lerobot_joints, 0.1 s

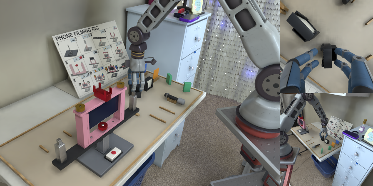R joints 47 37 107 0 36 -135, 648 -395 879, 0 0 -100, 3 100 0, 43, tips 18 -30 146, 18 30 146, -18 30 146, -18 -30 146. Torso joints 420. Base. Camera 940 519 1429, -28 -80 -52, -96 28 7
{"j1.pos": 46.8, "j2.pos": 37.5, "j3.pos": 106.8, "j4.pos": 0.0, "j5.pos": 35.9, "j6.pos": -135.0, "grip.pos": 34, "thumb_x.pos": 18.4, "thumb_y.pos": -29.6, "thumb_z.pos": 146.4, "index_x.pos": 18.4, "index_y.pos": 29.9, "index_z.pos": 146.4, "middle_x.pos": -18.4, "middle_y.pos": 29.9, "middle_z.pos": 146.5, "ring_x.pos": -18.4, "ring_y.pos": -30.1, "ring_z.pos": 146.3, "t1.pos": 419.8, "forward.pos": 0.0, "left.pos": 0.0, "turn_left.pos": 0.0}

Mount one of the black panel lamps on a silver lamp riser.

{"j1.pos": 46.8, "j2.pos": 37.4, "j3.pos": 106.8, "j4.pos": 0.0, "j5.pos": 35.9, "j6.pos": -135.0, "grip.pos": 33, "thumb_x.pos": 18.4, "thumb_y.pos": -28.6, "thumb_z.pos": 146.4, "index_x.pos": 18.4, "index_y.pos": 28.9, "index_z.pos": 146.4, "middle_x.pos": -18.4, "middle_y.pos": 27.9, "middle_z.pos": 146.5, "ring_x.pos": -18.4, "ring_y.pos": -29.1, "ring_z.pos": 146.3, "t1.pos": 419.8, "forward.pos": -0.1, "left.pos": 0.1, "turn_left.pos": 0.0}
